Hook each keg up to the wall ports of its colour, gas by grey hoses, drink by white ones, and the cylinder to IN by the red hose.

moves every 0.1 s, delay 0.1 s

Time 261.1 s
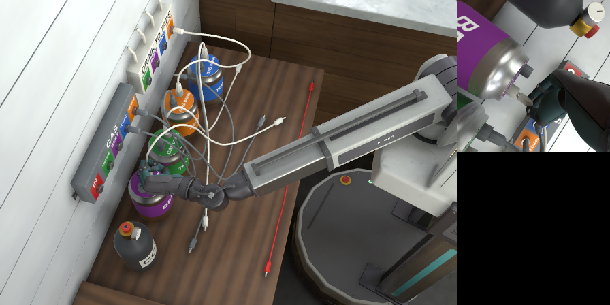C561 R437794401451511587413500451005t514536621i521559622m506551623r492530574l483531565e508778380

R499500501t508539477i499479492m497477486r500499496l501500496
Rt509544472i495476490m496474483r500499496l500499496
Rt509546469i495475489m496472482r500499496l500500496
Rr500499496
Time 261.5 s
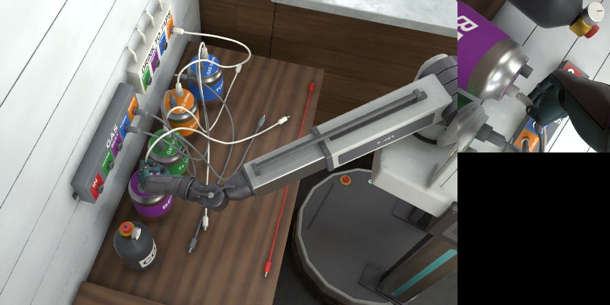C561 R437794401451511587413500451005t514536621i523559622m507552624r492529570l484531561e507777380

Rr500500496l500500498
Rr500500496
R499502501i496475489
R499504501r500500497
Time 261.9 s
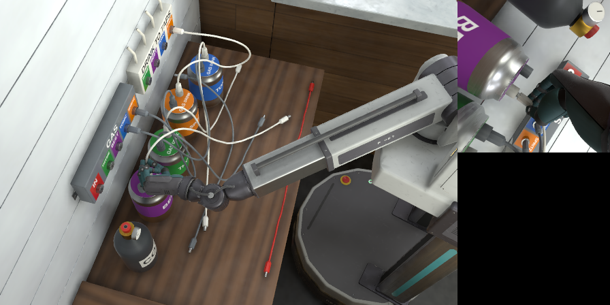C561 R437794401451511587413500451005t514535622i522558622m507551624r492528566l483531557e507778380

R499506500
R500508500
R500510500
R499512500
